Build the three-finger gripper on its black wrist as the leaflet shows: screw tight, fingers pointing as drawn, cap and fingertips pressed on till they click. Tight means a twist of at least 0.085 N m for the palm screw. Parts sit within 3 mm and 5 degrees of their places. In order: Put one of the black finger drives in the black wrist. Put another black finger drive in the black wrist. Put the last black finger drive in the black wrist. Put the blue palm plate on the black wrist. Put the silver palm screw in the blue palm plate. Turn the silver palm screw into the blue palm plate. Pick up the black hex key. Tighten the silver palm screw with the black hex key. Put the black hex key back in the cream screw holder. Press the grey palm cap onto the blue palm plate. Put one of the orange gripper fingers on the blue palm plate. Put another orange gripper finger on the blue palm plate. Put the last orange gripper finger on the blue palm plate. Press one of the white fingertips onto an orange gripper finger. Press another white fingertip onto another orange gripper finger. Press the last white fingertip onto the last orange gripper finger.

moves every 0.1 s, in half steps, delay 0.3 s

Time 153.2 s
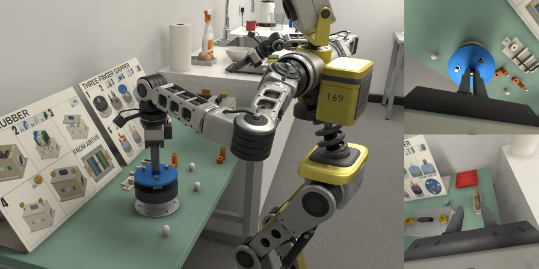C523 R535605667420558517521500598037e651575658 L471625477500600500489500599008e526582433

L500500500500604500500e500498500
L500500500500606500500
L500500500500606500500e503504499
L500500500500606500500
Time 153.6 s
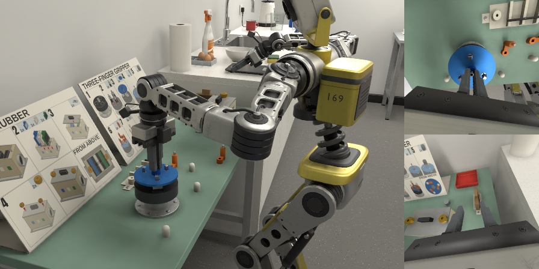C523 R535604667420558517521500598037e651575658 L471625477500600500569500573008e526582432

L500500500500606500500
L500500500500606500500e500500500
L500500500500606500500
L500500500500606500500e503504499
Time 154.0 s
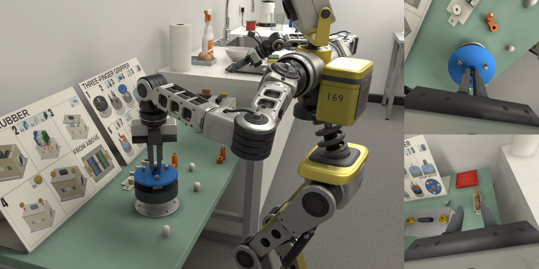C523 R535604667420558517521500598037e651575658 L471625477500600500600500503008e526582432

L500500500500606500500
L500498500500606500500
L500498500500606500500e497498501
L500498500500606500500
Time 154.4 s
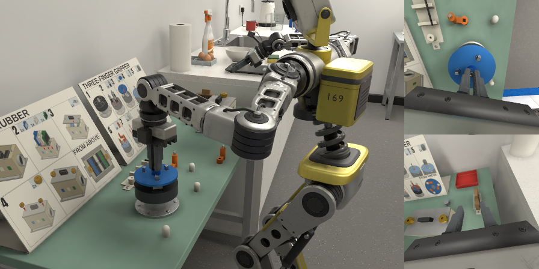C523 R535604667420558517521500598037e651575658 L471625477500600500573500432008e526582432

L500498500500604500500e500504500
L500498500500604500500
L500498500500582500500
L500498500500542500500
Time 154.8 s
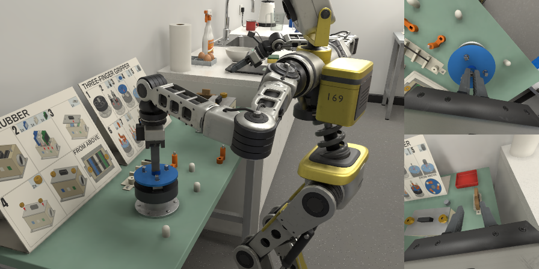C523 R535605667420558517521500598037e651575658 L471625477500600500504500400008e526581432

hold
L500498500500502500500
hold
hold
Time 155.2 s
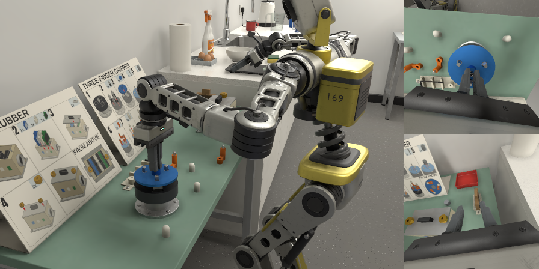C523 R535604667420558517521500598037e651575658 L471625477500600500452500412008e526581432

hold
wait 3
L500496500500500500510
hold
hold
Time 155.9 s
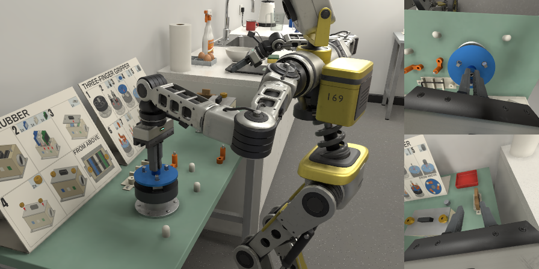C523 R535604667420558517521500598037e651575658 L471625477500600500450500414008e526581432

hold
L500502500500476500500
L500502500500436500500e503506499
L500500500500406500500
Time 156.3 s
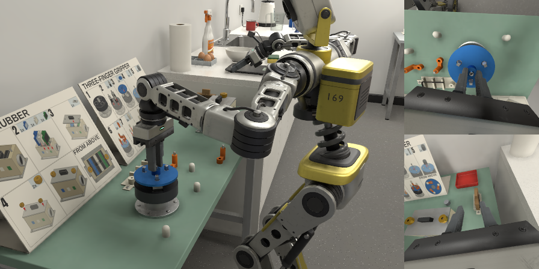C523 R535604667420558517521500598037e651575658 L471625477500600500450500414018e526581432

L500500500500396500500
L500500500500394500500e500502500
L500500500500394500500
L500500500500394500500e503506499
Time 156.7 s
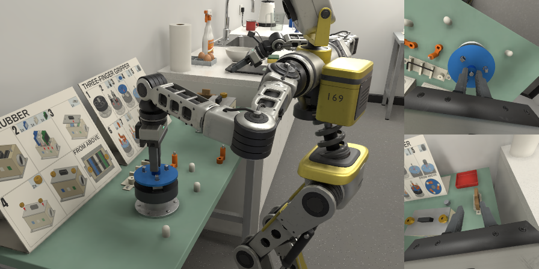C523 R535604667420558517521500598037e651575658 L471625477500600500497500400018e526581432

L500500500500394500500
L500500500500394500500
L500500500500394500500e500502500
L500500500500394500500
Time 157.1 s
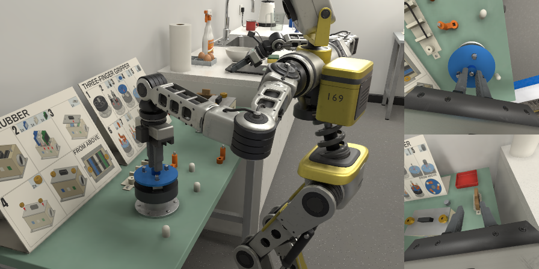C523 R535604667420558517521500598037e651575658 L471625477500600500568500427018e526582432

L498500499500394500500
L500500500500396500500e500502500
L500500500499396502500
L500500500499394502500e503504499
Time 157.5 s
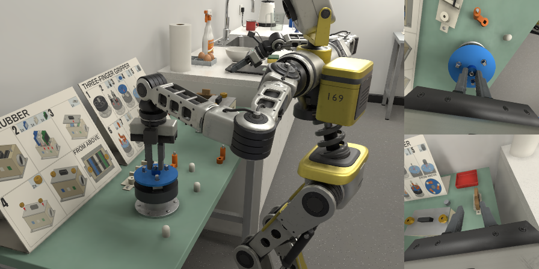C523 R535605667420558517521500598037e651575658 L471625477500600500600500496018e526582432

L500500500500394500500
L500500500500394500500e500504500
L500500500500394500500
L500500500500394500500
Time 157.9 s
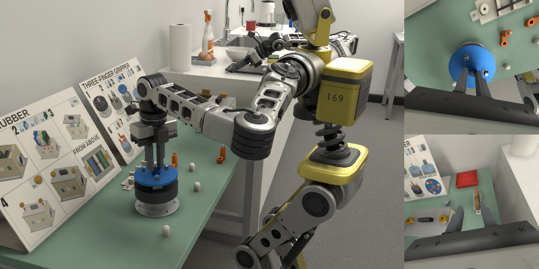C523 R535604667420558517521500598037e651575658 L471625477500600500574500567018e526582432

L500500500500394500500e500502500
L500500500500394500500
L500500500500394500500
L500500500500394500500e503504499
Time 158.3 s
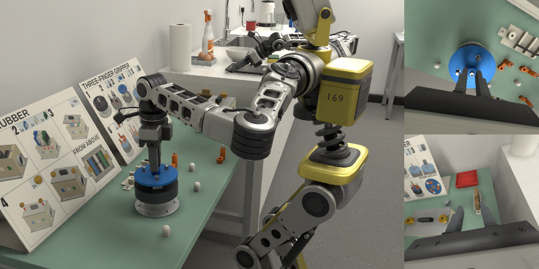C523 R535604667420558517521500598037e651575658 L471625477500600500515500599018e526582432

L500500500500396500500
L500500500500396500500
L500500500500394500500e500500500
L500500500500394500500
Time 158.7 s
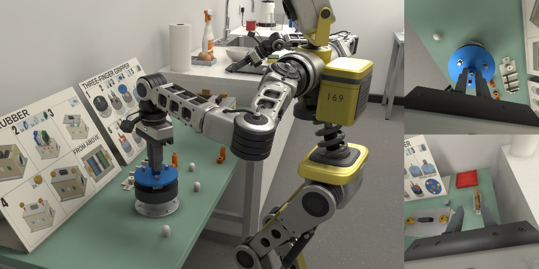C523 R535604667420558517521500598037e651575658 L471625477500600500441500581018e526582433

L500500500500394500500e497506503
L500500500500394500500
L500500500500394500500
L502500501500418500500
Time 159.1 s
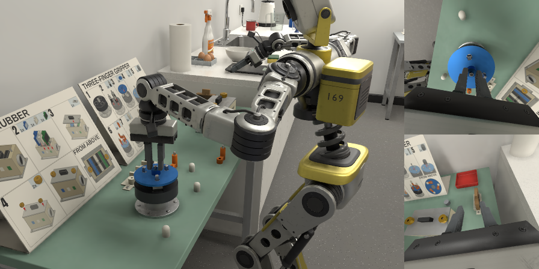C523 R535605667420558517521500598037e651575658 L471625477500600500400500507018e526582432

L499498502500460500500e497502501
hold
L500500500
L501500498500500500482
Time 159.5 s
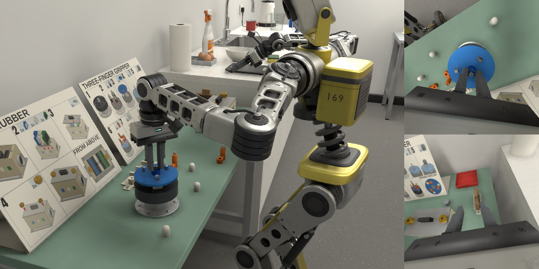C523 R535604667420558517521500598037e651575658 L471625477500600500416500445018e526582432

hold
hold
hold
L500500500500524500500
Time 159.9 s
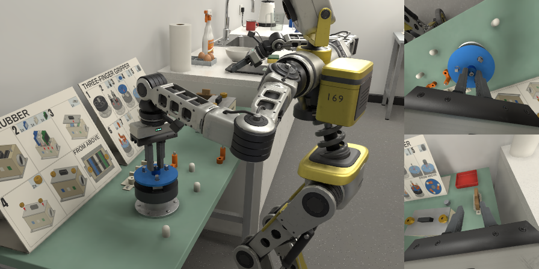C523 R535604667420558517521500598037e651575658 L471625477500600500417500444009e526583433

L500500500500564500500
L500500500500594500500e497504503
L500500500500604500500
L500500500500606500500
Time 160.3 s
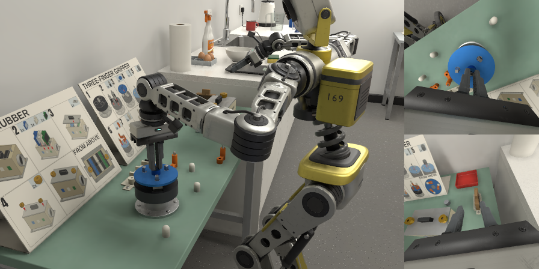C523 R535604667420558517521500598037e651575658 L471625477500600500411500455009e526583433

L500500500500606500500
L500500500500606500500e500502500
L500500500500606500500
L500500500500606500500
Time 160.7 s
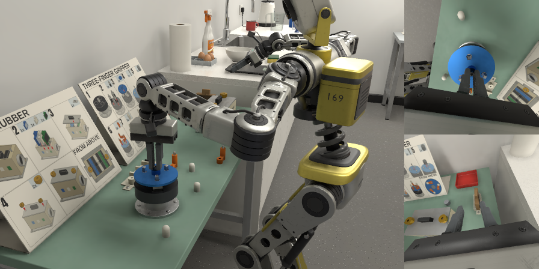C523 R535604667420558517521500598037e651575658 L471625477500600500404500529009e526582433

L500500500500606500500e500500500
L500500500500606500500
L500500500500606500500
L500500500500606500500e500502500
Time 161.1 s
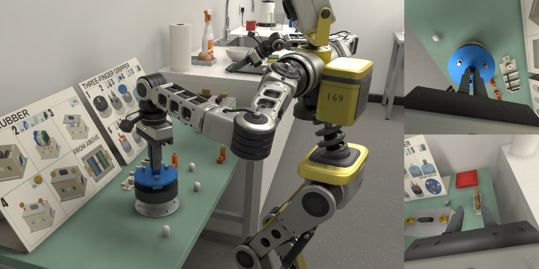C523 R535604667420558517521500598037e651575658 L471625477500600500452500588009e526582432

L500500500500606500500
L500500500500606500500
L500500500500606500500e503504499
L500500500500606500500
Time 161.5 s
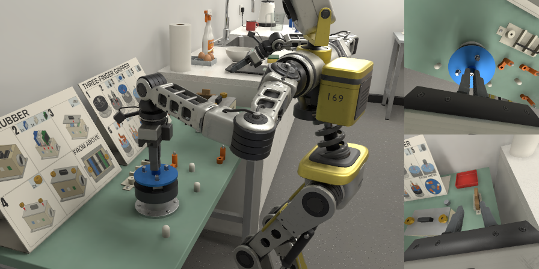C523 R535604667420558517521500598037e651575658 L471625477500600500518500598009e526582433

L501500498500604500500
L501500498500604500500
L501500498500606500500e503502499
L498500499500606500500
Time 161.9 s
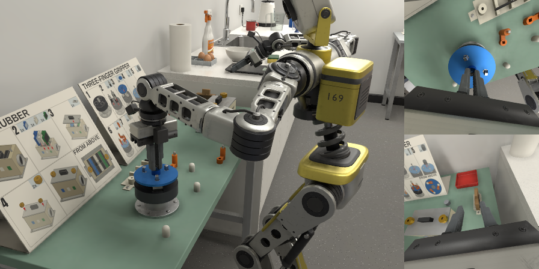C523 R535604667420558517521500598037e651575658 L471625477500600500587500549009e526582433

L498500499500606500500
L498500499500606500500e500502500
L498500499500606500500
L498500499500606500500
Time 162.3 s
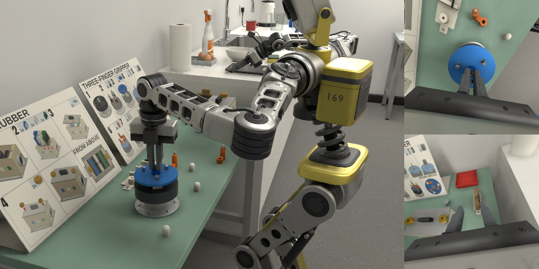C523 R535604667420558517521500598037e651575658 L471625477500600500597500474009e526582432

L498500499500606500500e500502500
L498500499500606500500
L498500499500606500500
L498500499500604500500e497500501
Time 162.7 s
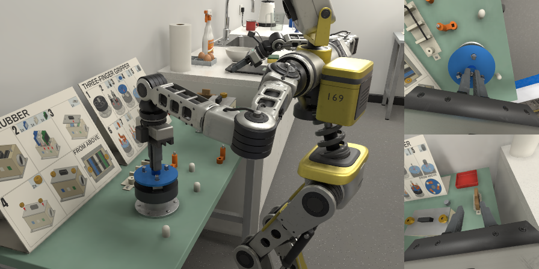C523 R535604667420558517521500598037e651575658 L471625477500600500550500413009e526581432

L498500499500602500500
L498498499500580500500
L498498499499542502500
L498498499499514502500
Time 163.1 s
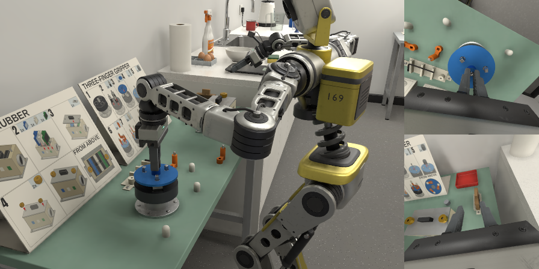C523 R535605667420558517521500598037e651575658 L471625477501600500475500403009e526581432

hold
hold
L498498499500498500510
L498498499500498500509
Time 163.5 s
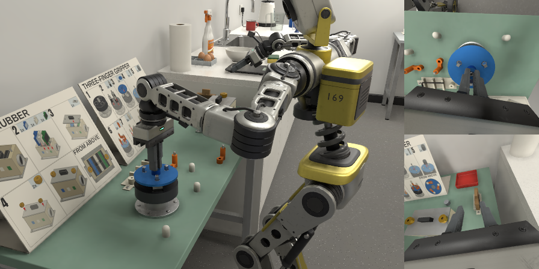C523 R535604667420558517521500598037e651575658 L471625477500600500449500414009e526581432

hold
hold
L502502501500492500500
L502502501500456500500
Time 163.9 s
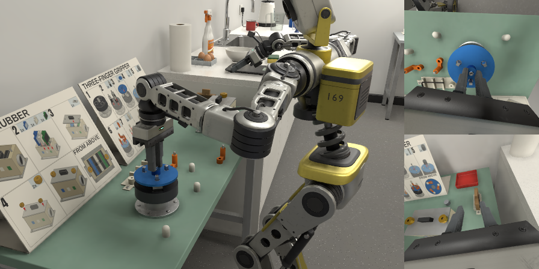C523 R535604667420558517521500598037e651575658 L471625477500600500449500414018e526581432

L500500500500418500500e503508499
L500500500500398500500
L500500500500394500500
L500500500500394500500
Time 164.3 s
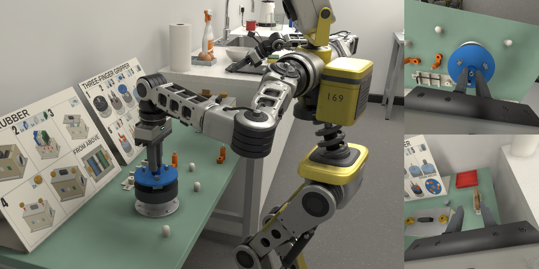C523 R535604667420558517521500598037e651575658 L471625477500600500469500405018e526581432

L500500500500394500500e503504499
L500500500500394500500
L500500500500394500500
L500500500500396500500e500504500
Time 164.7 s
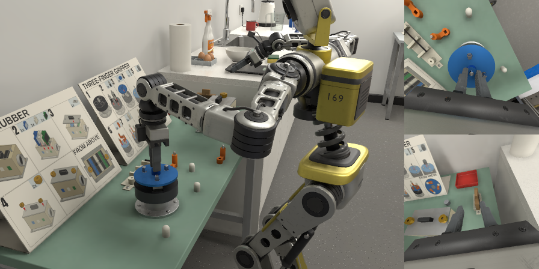C523 R535604667420558517521500598037e651575658 L471625477500600500544500410018e526581432

L500500500500394500500
L500500500500394500500
L500500500500394500500e503502499
L500500500500394500500
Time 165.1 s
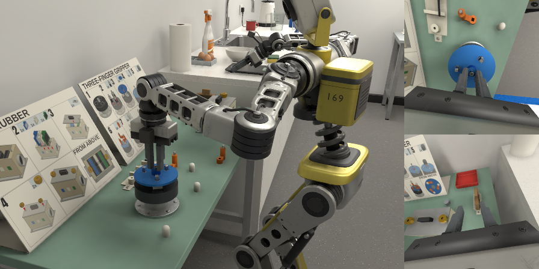C523 R535605667420558517521500598037e651575658 L471625477500600500591500458018e526581432

L500500500499394502500
L500500500500394500500e497504503
L500500500500394500500
L500500500500394500500
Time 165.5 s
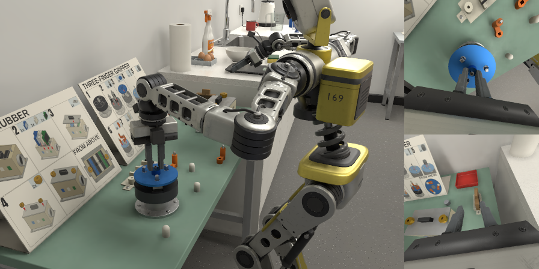C523 R535604667420558517521500598037e651575658 L471625477500600500590500543018e526582432

L500500500500394500500e500502500
L499500502500394500500
L500500500500394500500
L500500500500394500500e497502503
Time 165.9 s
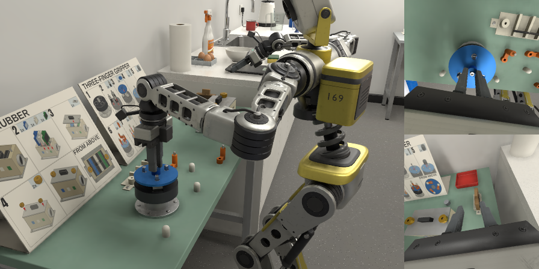C523 R535604667420558517521500598037e651575658 L471625477500600500534500594018e526582432

L500500500500394500500
L500500500500394500500
L500500500500394500500e500502500
L500500500500396500500
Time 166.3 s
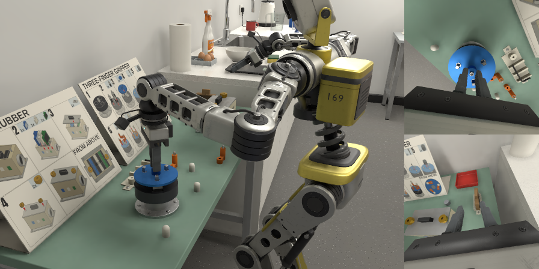C523 R535604667420558517521500598037e651575658 L471625477500600500467500594018e526582432

L500500500500394500500
L500500500500394500500e497506503
L500500500500394500500
L500500500500394500500
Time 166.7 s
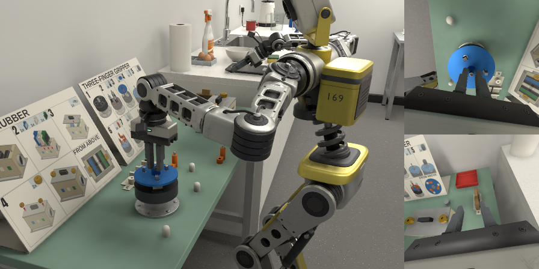C523 R535605667420558517521500598037e651575658 L471625477500600500406500535018e526582433

L502500501500402500500
L500500500500438500500
hold
L500500500501496498500
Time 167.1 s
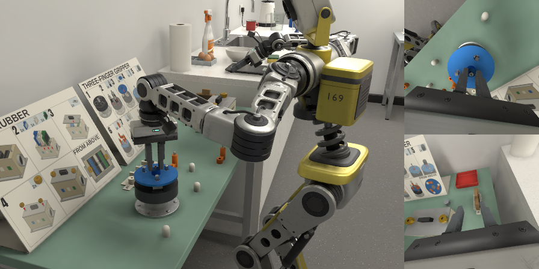C523 R535604667420558517521500598037e651575658 L471625477500600500409500459018e526583433

L499500502500500500482
L500500500
hold
hold
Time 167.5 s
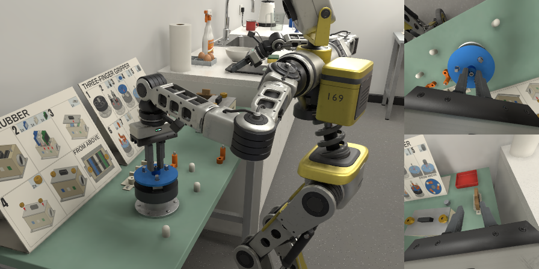C523 R535604667420558517521500598037e651575658 L471625477500600500418500443018e526582433

L500500500500508500500e497508503
L500500500500542500500e497508503
L501500498500582500500
L501500498500602500500
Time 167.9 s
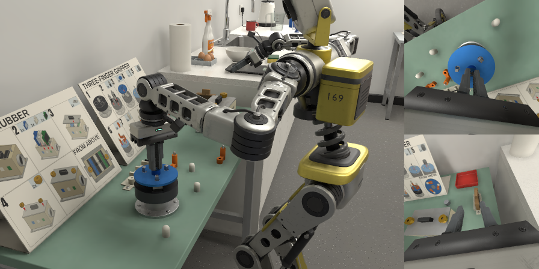C523 R535604667420558517521500598037e651575658 L471625477500600500417500444008e526582433

L501500498500606500500e500496500
L498500499500606500500
L498500499500606500500e497500501
L499500497500604500500
